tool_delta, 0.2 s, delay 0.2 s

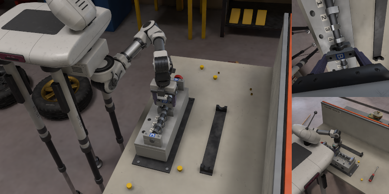R -17 982 1013, 0 100 0, 94 0 -33, 80. Base. Camera 1997, -7 68 73, 99 11 0

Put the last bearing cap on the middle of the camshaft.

R500500510500500500489 B500500500
